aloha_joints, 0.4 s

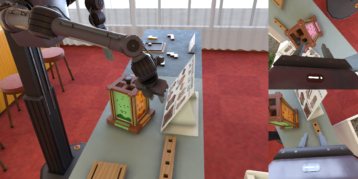R joints 101 33 -127 54 -45 44 -127, 668 -252 1134, 13 44 -89, 96 -28 0, 36. L joints 124 25 -127 138 -50 -11 -125, 353 62 1141, 27 -15 -95, -60 74 -29, 60. Torso joints 933. Base. Camera 828 -1044 1694, -25 80 -54, 96 27 -6
[2.161, 0.434, -2.212, 2.407, -0.864, -0.200, -2.185, 0.55, 1.755, 0.574, -2.214, 0.945, -0.792, 0.767, -2.223, 0.33, 0.933, 0.000, 0.000, 0.000]

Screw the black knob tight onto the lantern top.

done
